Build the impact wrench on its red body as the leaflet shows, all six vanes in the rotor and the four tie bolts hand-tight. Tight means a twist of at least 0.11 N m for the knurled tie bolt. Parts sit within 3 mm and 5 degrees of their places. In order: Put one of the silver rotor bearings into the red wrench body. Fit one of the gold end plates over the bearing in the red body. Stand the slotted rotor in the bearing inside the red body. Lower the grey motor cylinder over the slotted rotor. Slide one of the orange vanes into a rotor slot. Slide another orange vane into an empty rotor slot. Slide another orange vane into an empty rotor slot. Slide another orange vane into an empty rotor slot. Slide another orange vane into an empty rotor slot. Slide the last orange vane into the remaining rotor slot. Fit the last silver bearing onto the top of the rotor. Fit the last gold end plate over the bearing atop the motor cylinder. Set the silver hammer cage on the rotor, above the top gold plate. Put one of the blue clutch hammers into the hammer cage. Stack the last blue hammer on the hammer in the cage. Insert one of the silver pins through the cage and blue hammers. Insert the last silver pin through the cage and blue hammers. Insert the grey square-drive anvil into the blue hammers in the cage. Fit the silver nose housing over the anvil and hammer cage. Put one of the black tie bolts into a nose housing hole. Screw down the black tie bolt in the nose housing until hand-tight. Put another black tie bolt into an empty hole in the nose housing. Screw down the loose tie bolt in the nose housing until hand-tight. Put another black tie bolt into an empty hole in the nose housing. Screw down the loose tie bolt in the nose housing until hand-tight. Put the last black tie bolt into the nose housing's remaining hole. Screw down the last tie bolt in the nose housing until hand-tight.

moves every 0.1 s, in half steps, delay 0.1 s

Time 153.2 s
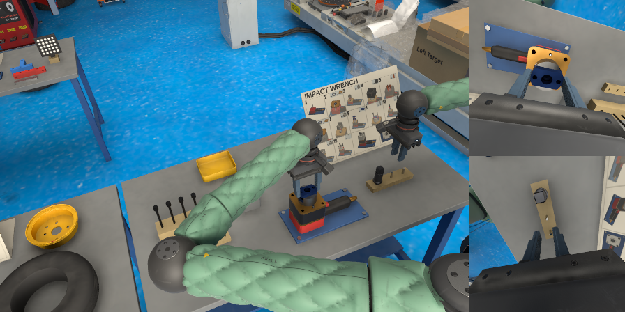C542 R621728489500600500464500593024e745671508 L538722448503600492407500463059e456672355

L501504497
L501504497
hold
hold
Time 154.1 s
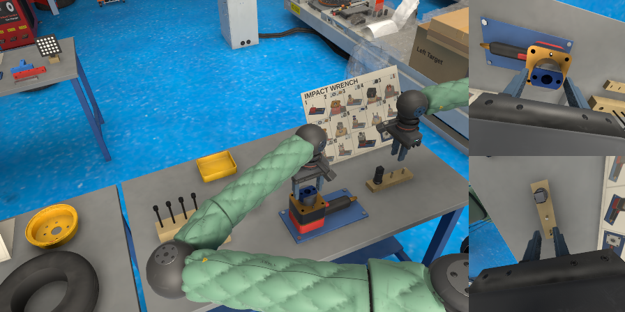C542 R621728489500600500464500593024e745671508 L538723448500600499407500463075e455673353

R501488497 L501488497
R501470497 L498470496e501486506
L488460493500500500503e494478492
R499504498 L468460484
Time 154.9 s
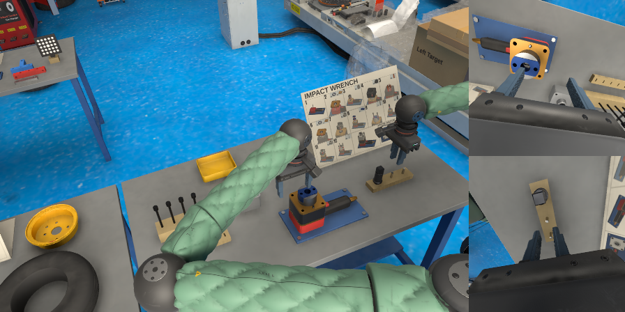C542 R621737489500600500464500593024e745675508 L522714441500600499407500463088e452667337

R501544497e489516501 L400498459500498500505
R499518498 L401502461
L401504461501500502504
L401506461e501492428
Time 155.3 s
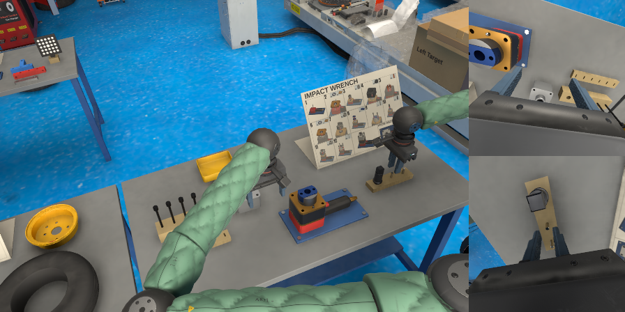C542 R620743489500600500464500593024e745677508 L503715434501600499407500462097e451666322

L401508461501498502505e504490434
L404508462500498500500
L401508461500498500505
L403510460
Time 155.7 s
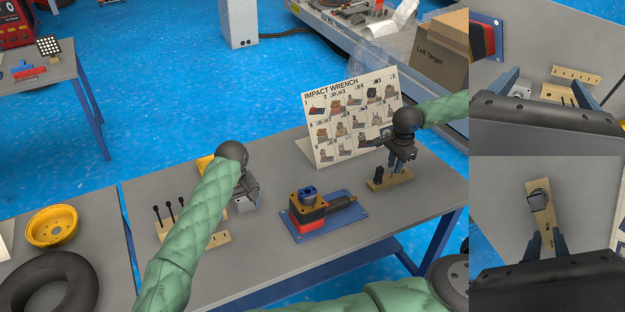C542 R620743489500600500464500593024e745677508 L482717426501600500408501461107e451664305

L412508465501498502503
L429506472
L456502481
L483498493
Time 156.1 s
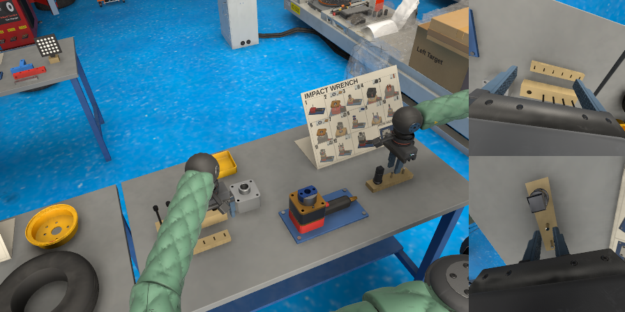C542 R620743489500600500464500593024e744677508 L464719420501600500408501460110e453664294

hold
hold
hold
hold
hold
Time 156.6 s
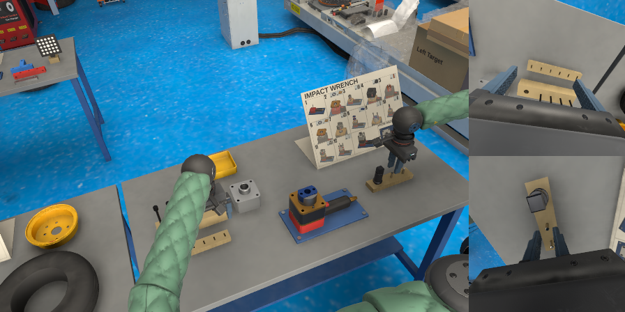C542 R620743489500600500464500593024e744677508 L463719419500600500408500460110e454663293

L504496500
hold
L504496500
hold
hold
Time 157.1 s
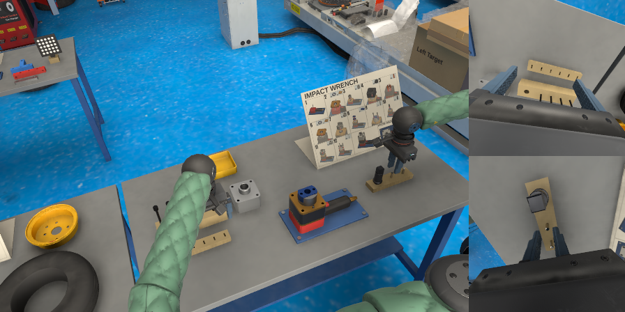C542 R620743489500600500464500593024e744677508 L464719419500600500408500460110e453663293

R503514501
R503528501
R503530501498500501500
R503518501
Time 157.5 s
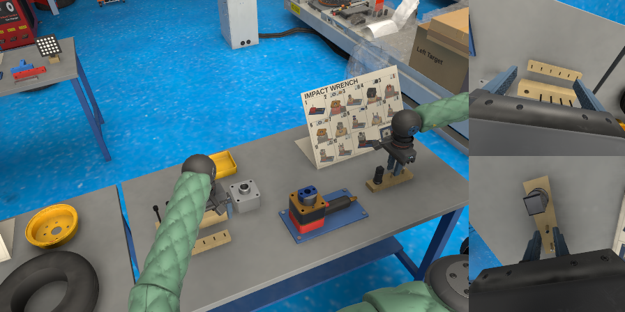C542 R620748489500600500464500593024e744679507 L464719419500600500408500460110e453663293

R502508499
hold
hold
R504498498500500500476
hold
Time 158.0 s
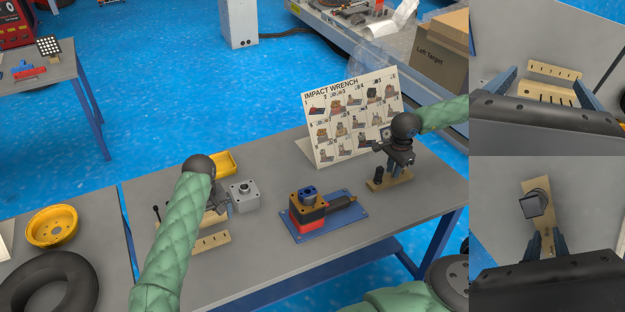C542 R620749489500600500464500593024e744679507 L464719419500600500408500460110e453663293

hold
hold
R502494499
R502474499
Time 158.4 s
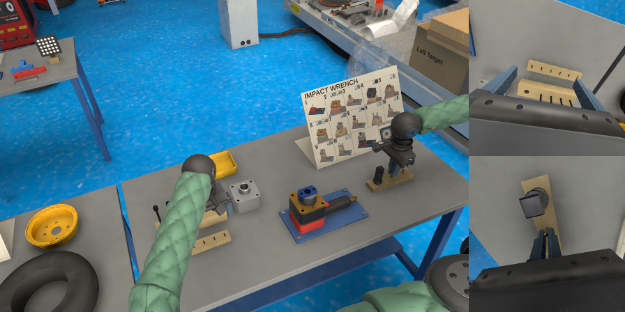C542 R620749489500600500464500593007e745679507 L464719419500600500408500460110e453663293

R502448499
R496422497
R488408494e480468514
R476404487e461464521
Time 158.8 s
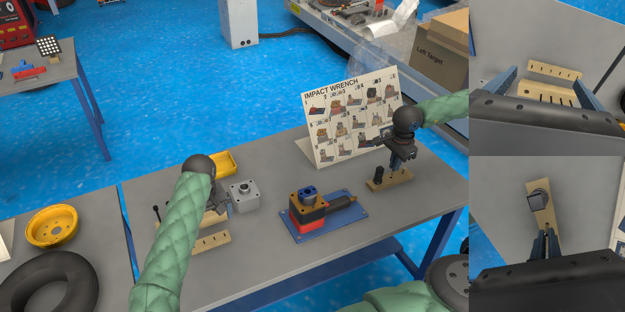C542 R620740489500600500464500593007e745676508 L464719419500600500408500460110e454663293

R464406480
R451416472
R438424468
R429438463
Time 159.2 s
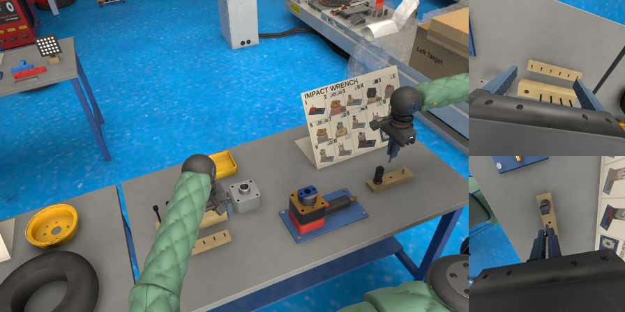C542 R612721485500600500464500593007e735669512 L464719419500600500408500460110e453663293

R422448458e386484531
R416458454e380484527
R416468454
R413474453
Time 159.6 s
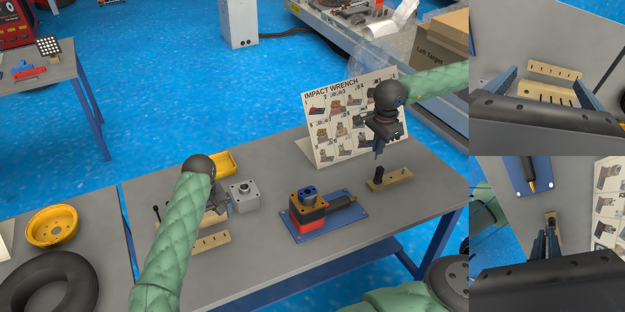C542 R595710477500600500464501593007e714665519 L463719419500600500408500460110e453664293

R413480453
R409484450
R412488451
R412488451e381494493
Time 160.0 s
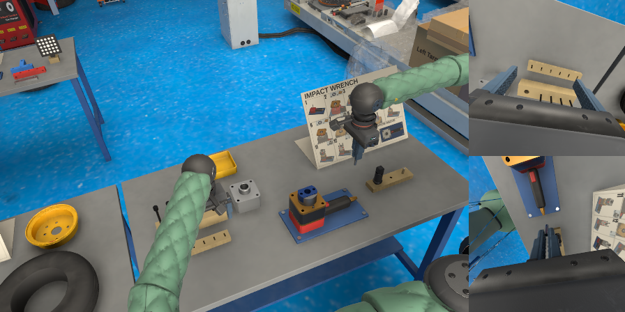C542 R576706467500600500464501593007e689664521 L464719419500600500408500461110e453663293

R412488451
R413492453
R416498454
R425506460
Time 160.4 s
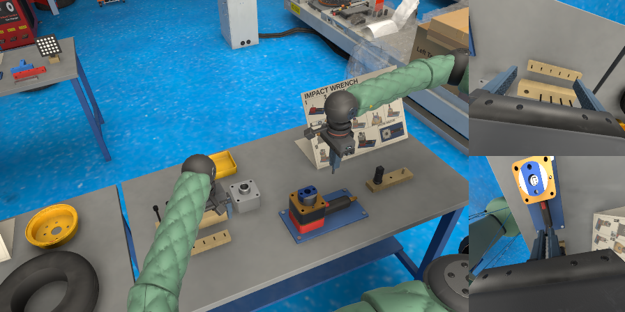C542 R557704457501600500464501593007e665663519 L463719419500600500408500460110e453663293

R441512469
R469522482
R489526492
R501516497
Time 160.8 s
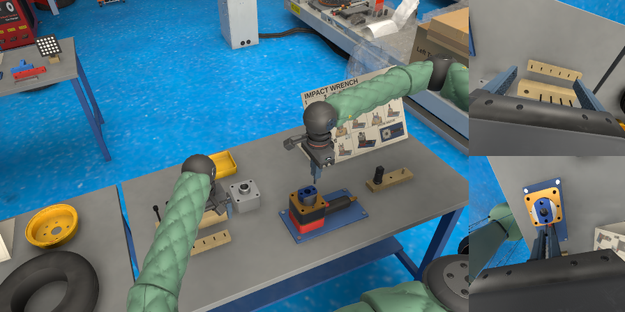C542 R544707450500600500464500593007e651664516 L463719419500600500408500461110e453663293

R502502499
hold
hold
R502504499499498498500
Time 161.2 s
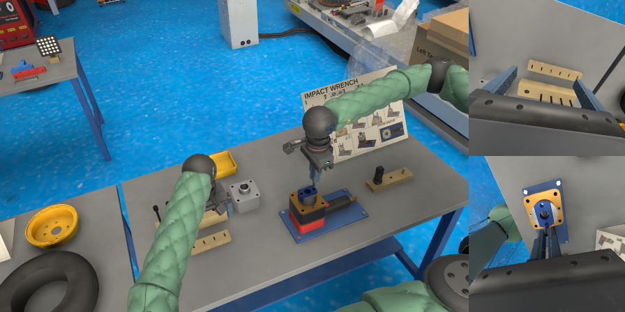C542 R543710450500600500464500593007e651666516 L464719419500600500408500460110e453663293

R504512498
R504514498
R504514498
R504514500
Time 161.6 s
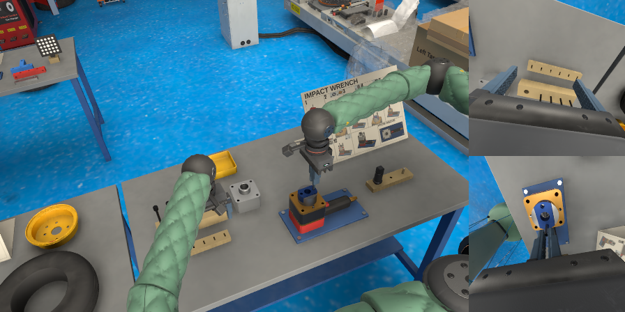C542 R543712450501600499463501593007e650667515 L463719419500600500408500460110e453663293

R502518499
R502516499
R502516499
R504514498
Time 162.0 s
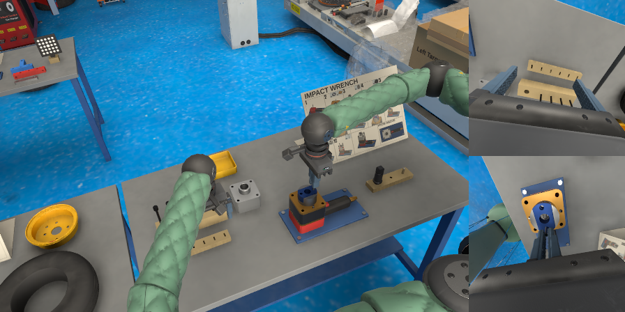C542 R543716450501600499463501593007e650669515 L464719419500600500408500460110e453663293

R504512498
R504510498
R502512499
hold
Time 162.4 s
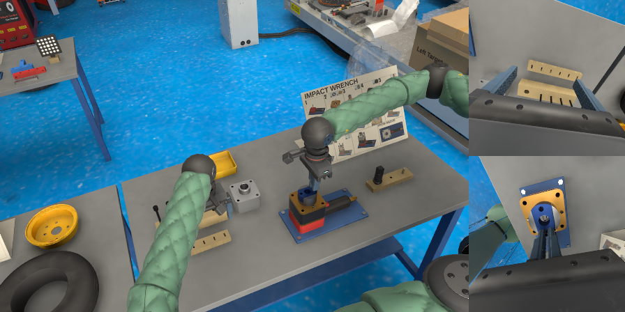C542 R543719450501600499463501593007e651671515 L464719419500600500408500460110e453663293

hold
hold
R504498498500500500517
hold
hold
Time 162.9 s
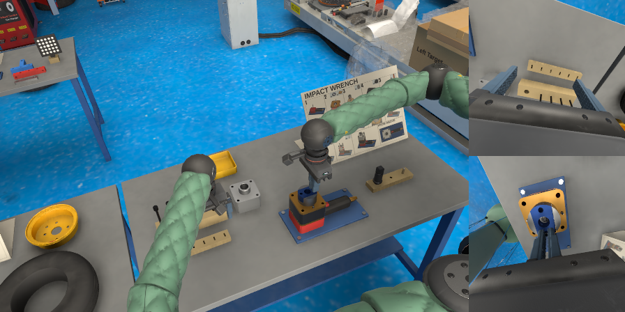C542 R543720450501600499463501593007e651672515 L464719419500600500408500460110e453663293

hold
R503488501
R504474500
R516470506
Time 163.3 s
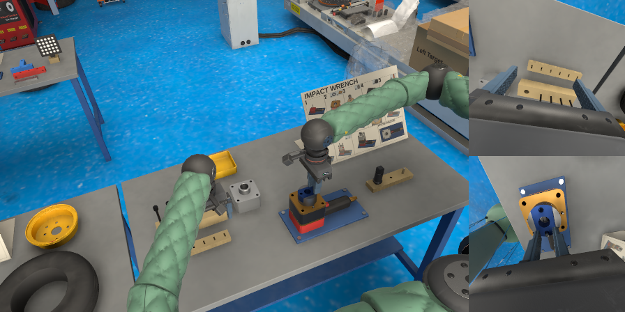C542 R543720450501600499463501593024e651671515 L464719419500600500408500460110e453663293

R536478516
R561488530
R584498540
R598506546
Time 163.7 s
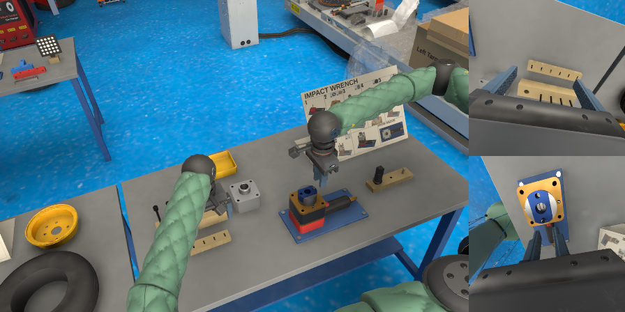C542 R550716453501600499463501593024e658669517 L464719419500600500408500461110e453663293

R600512547e610502516
R599514548500500500500
R598514546
R598514546 L502496499
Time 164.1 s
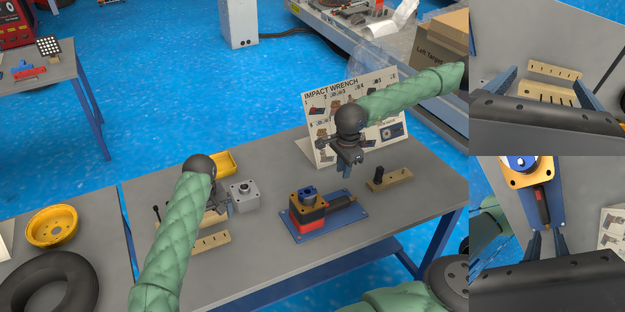C542 R571718463501600499463501593024e683669521 L464719419500600500408500460110e453663293

R599516548
R599518548
R599520548
R600522547e620500478
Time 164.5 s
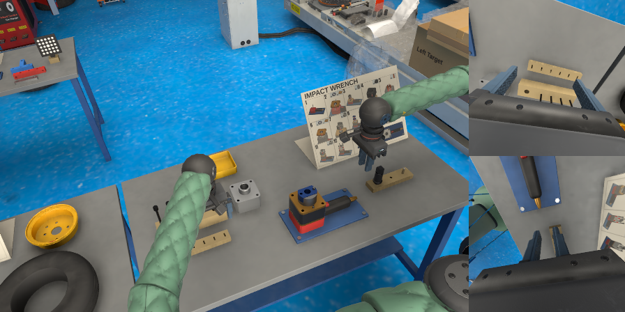C542 R591722473501600499463501593024e708671519 L464719419500600500408500460110e453663293

R599524548e613496472
R599526548503500501500
R595532545
R594538543
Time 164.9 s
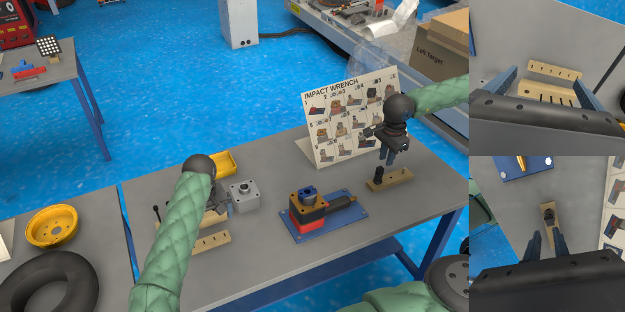C542 R611728484500600500463500593024e734670513 L464719419500600500408500460110e454664293

R590548543
R573552536
R548554521
R525540510e514506491
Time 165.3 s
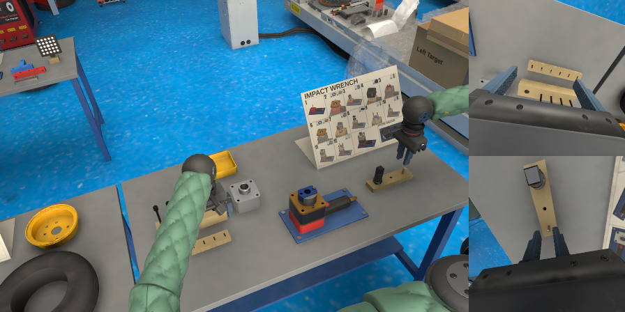C542 R629738492500600500463500593024e754672503 L464719419500600500408500460110e453664293

hold
R503500501
hold
hold
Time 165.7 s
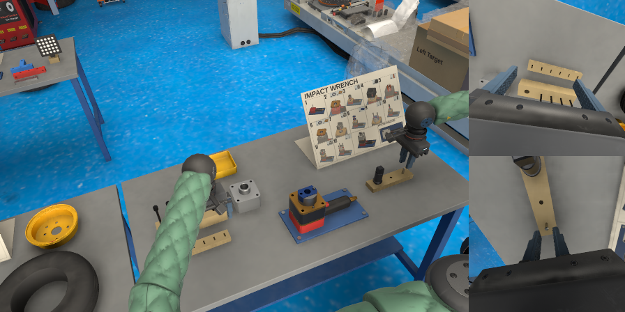C542 R632743494500600500463500593024e757672502 L464719420500600500408500461110e453664293

R502514499
R502528499
R501530497500502500500
R502520499
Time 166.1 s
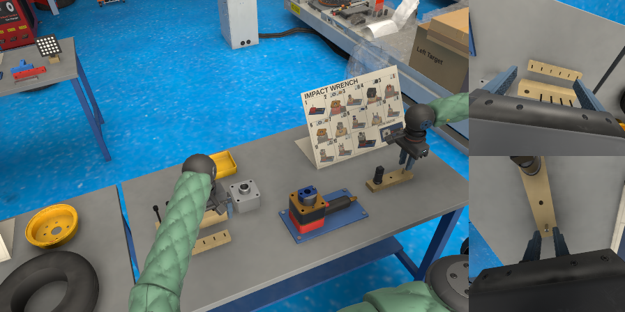C542 R632746494500600500463500593024e757674502 L464719419500600500408500460110e453664293

R502510499
hold
hold
R502496499500500500477
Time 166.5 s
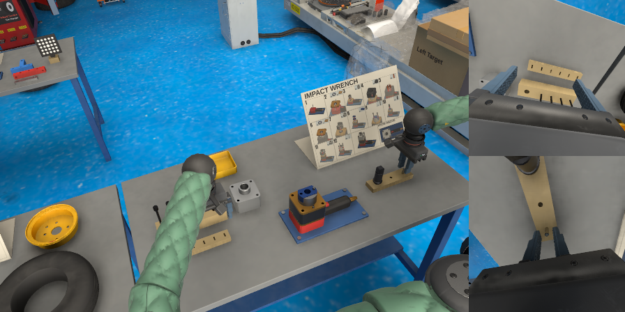C542 R632749494500600500464500593024e756675502 L464719419500600500408500460110e453664293

hold
R502498499
hold
hold
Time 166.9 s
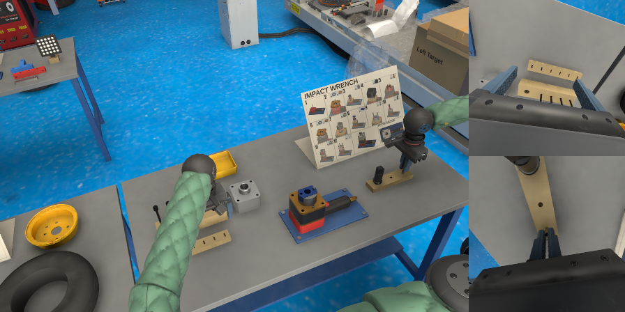C542 R632749494500600500464500593006e756675502 L464719419500600500408500460110e453664293

hold
R502494499
R502472499
R499446498
R493418495
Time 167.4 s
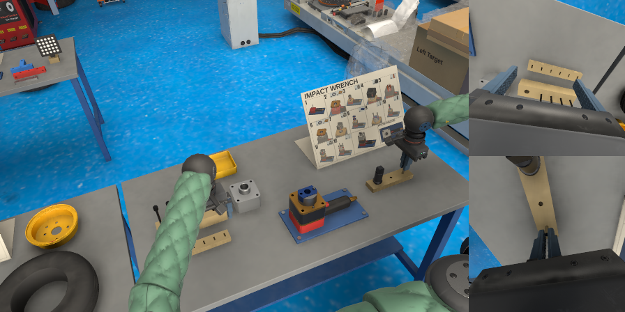C542 R632746494500600500464500593006e756674502 L464719420500600500408500460110e453664293

R483402488e479470517
R464398482e456470528
R448408474e431474538
R432422466
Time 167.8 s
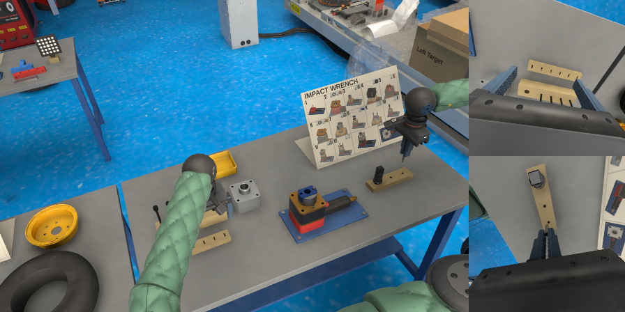C542 R626726491500600500464500593006e753668505 L464719419500600500408500460110e453663293

R422432462
R412444456
R409452453
R409464453e375488536
